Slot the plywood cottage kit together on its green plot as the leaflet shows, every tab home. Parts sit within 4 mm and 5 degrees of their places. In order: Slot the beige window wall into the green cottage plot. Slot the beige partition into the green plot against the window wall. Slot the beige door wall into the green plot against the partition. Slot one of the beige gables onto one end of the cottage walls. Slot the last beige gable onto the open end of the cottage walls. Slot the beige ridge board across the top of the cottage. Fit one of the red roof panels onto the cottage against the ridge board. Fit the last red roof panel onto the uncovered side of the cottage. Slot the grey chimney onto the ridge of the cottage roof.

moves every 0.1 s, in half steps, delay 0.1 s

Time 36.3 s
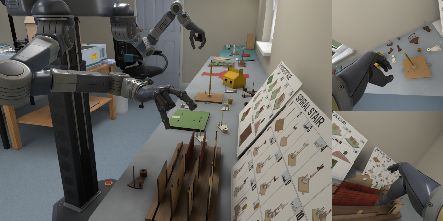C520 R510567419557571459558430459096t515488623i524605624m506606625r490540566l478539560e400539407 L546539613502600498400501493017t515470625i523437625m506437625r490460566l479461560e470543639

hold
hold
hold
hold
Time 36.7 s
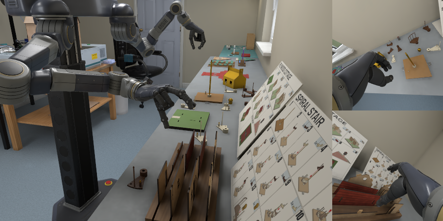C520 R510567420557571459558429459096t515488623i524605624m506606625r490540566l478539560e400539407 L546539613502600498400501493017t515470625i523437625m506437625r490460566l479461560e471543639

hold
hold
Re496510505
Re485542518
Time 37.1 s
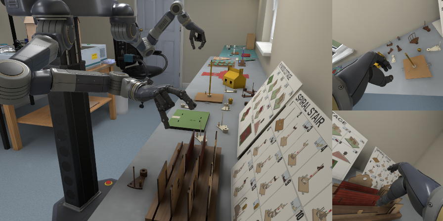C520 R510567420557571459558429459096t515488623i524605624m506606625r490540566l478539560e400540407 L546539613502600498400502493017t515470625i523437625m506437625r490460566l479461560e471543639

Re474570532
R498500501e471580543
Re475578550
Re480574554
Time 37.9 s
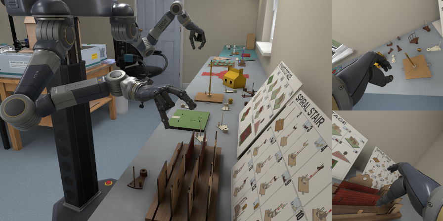C520 R510567420557571459558430459096t515488623i524605624m506606625r490540566l478539560e392571430 L546539613502600498400501493017t515470625i523437625m506437625r490460566l479461560e471543639

Re502552574
Re506546574
Re511542574
Re514536575
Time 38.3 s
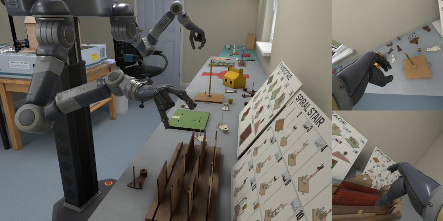C520 R510567420557571459558430459096t515488623i524605624m506606625r490540566l478539560e393582446 L546539613502600498400501493017t515470625i523437625m506437625r490460566l479461560e471543639

Re517530573
Re517524564
hold
Re504504511
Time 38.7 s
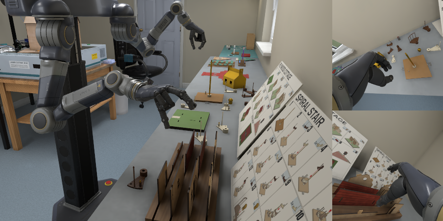C520 R510567420557571459558430459096t515488623i524605624m506606625r490540566l478539560e396587459 L546539613502600498400501493017t515470625i523437625m506437625r490460566l479461560e471543639

hold
hold
hold
R498496483502496504500t500505501i500491501m500494500
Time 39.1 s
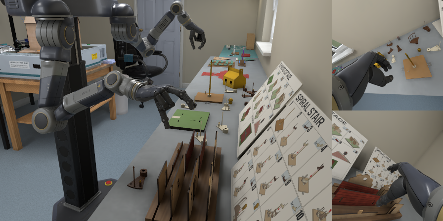C520 R510567420557571459558430459096t515488623i524605624m506606625r490540566l478539560e396587459 L546539613502600498400501493017t515470625i523437625m506437625r490460566l479461560e471543639

R496494463504492507500t500512501i500485501m500488500
R496490438507486512500i500486501m500488500
R494488419509480520500t500513500i500489500m500488500
R494492410510478522500t500513500i500489500m500488500
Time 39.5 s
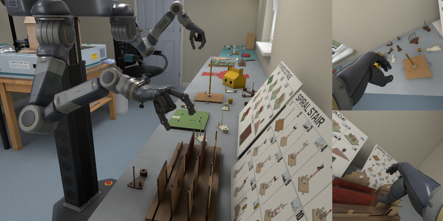C520 R509566407553578468569438463076t515500624i524589626m506593625r490540566l478539560e392576436 L546539613502600498400501493017t515470625i523437625m506437625r490460566l479461560e471543639

R493502408511476524500t500514500i500490500m500488500
R494518410512476523500t500513500i500489500m500488500e472370399
R493532413511480519500t500512500i500488500m500488500e486388428
R494540421510482518500t500510500i500488500m500488500e505432459
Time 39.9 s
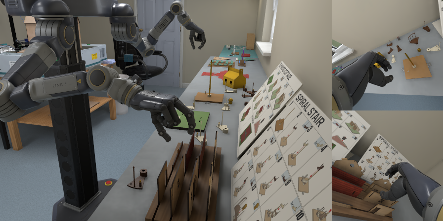C520 R508571388543589483584454471045t515516624i524576626m506578625r490540566l478539560e387550414 L546539613502600498400502493017t515470625i523437625m506437625r490460566l479461560e471543639

R496544434509484516500t500509500i500487500m500488500
R498536458505490509500t500509500i500494500m500488500
R498524480502494504500t500510500i500493500m500495500
R497512495t500505500m500494500
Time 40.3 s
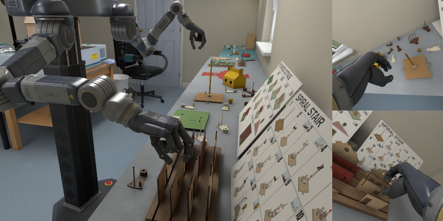C520 R507579377537593490590462477022t515527624i524564626m506564626r490540566l478539560e390545411 L546539613502600498400501493017t515470625i523437625m506437625r490460566l479461560e471543639

Rt500504500
R498500501t500501499i500498499m500498499
Rt501508498i499496498m500496498r500501498l501500498
Rt500502500i500501500m501500500r500501500l501500500
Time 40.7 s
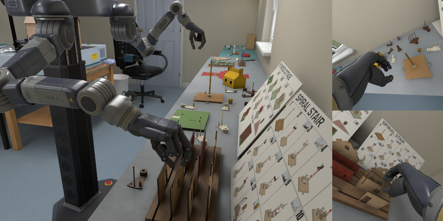C520 R507579377537593490590462477013t515532624i523560625m506561625r490540566l479539559e391546411 L546539613502600498400502493017t515470625i523437625m506437625r490460566l479461560e471543639

R498504501501500502500m500500501
R497512504r500500501l500500501
R499520503
R498528501
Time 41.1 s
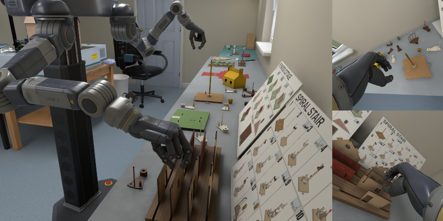C520 R507582377536593491590463477014t515533624i524562626m506561626r490540566l479539560e391547411 L546539613502600498400502493017t515470625i523437625m506437625r490460566l479461560e471543639

R498530501
R498524501e502506504
R498514501
hold
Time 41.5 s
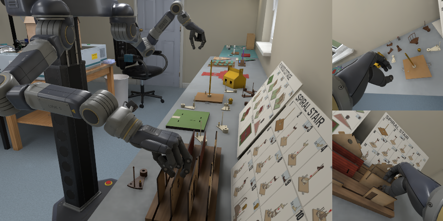C520 R507587378536593491590463477014t515533624i524562626m506561626r490540566l479539560e391549412 L546539613502600498400501493017t515470625i523437625m506437625r490460566l479461560e471543639

hold
Rt500499500
hold
Rt500505500i500494500m500494500
Rt500504500
Rt500504500i500494499
Rt500504500i500494499m500494499
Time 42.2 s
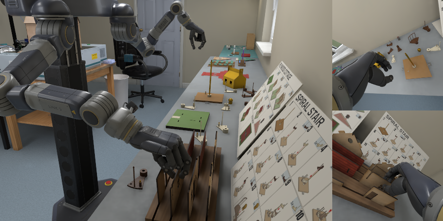C520 R507587378536593491590463477005t515536624i524557626m506556626r490540566l479539560e391549412 L546539613502600498400501493017t515470625i523437625m506437625r490460566l479461560e471543639

Rt500504500i500495500m500495500
Rt499500500
Rt501509496i499497498m500496497r500500499l500500499
Rt502522490i497491495m499490493r500500497l500500498
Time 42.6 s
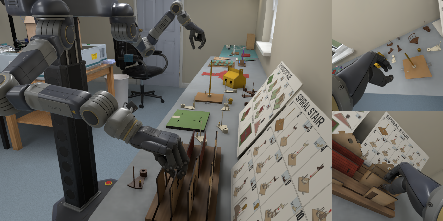C520 R507587378536593491590463477001t515537625i524553626m506553626r490540566l479539560e391549412 L546539613502600498400502493017t515470625i523437625m506437625r490460566l479461560e471543639

Rt504534483i496486493m499486491l501500497
R498498501i496485493m499485491r500500497
Rr500500497l501501497
Rt505529485i498484492m501484490
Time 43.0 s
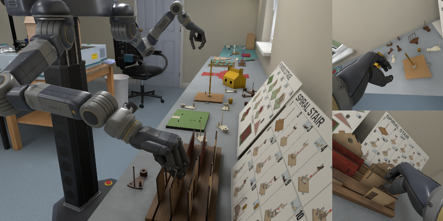C520 R507587378536593491590463477000t514541623i521553625m504553625r490540563l479539557e391549412 L546539613502600498400501493017t515470625i523437625m506437625r490460566l479461560e471543639

Rr500500497l500500498
Rr500500497l500500498
hold
Rl501499500
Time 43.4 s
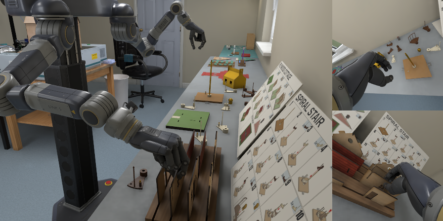C520 R507587378536593491590463477000t515541623i523553625m505553625r490540559l479540554e391549412 L546539613502600498400502493017t515470625i523437625m506437625r490460566l479461560e471543639

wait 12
R499498503
hold
hold
R498490501
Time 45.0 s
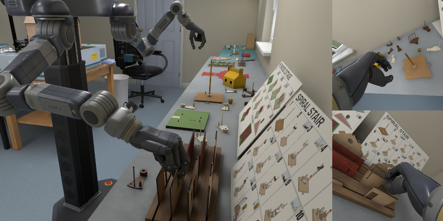C520 R507587378536593491590463477000t515541623i523553625m505553625r490540559l479539554e391549412 L546539613502600498400502493017t515470625i523437625m506437625r490460566l479461560e471543639

R498480501
R497468499
R497460499
R498458501
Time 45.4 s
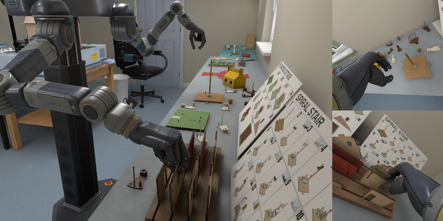C520 R507582378536593491590463477000t515541623i523553625m505552625r490540559l479539554e391546411 L546539613502600498400502493017t515470625i523437625m506437625r490460566l479461560e471543639

R498462501
R498476501
hold
hold
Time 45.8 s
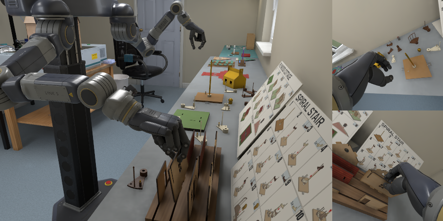C520 R507576378536593491590463477000t515540623i523553625m505552625r490540559l479539554e391544410 L546539613502600498400502493017t515470625i523437625m506437625r490460566l479461560e471543639

hold
R499486510500500496500e495494498
R501470522498500492500
R505448538497500486500
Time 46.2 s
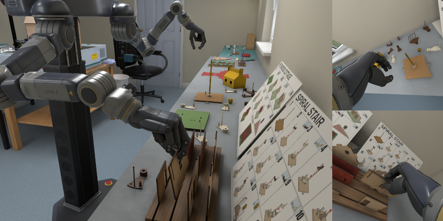C520 R507573380539592490589460477000t515540623i523553625m505552625r490540559l479539554e389543410 L546539613502600498400501493017t515470625i523437625m506437625r490460566l479461560e471543639

R508430553496500480500
R509420561495500478500
R509420566495500478500
R513436573497500481500
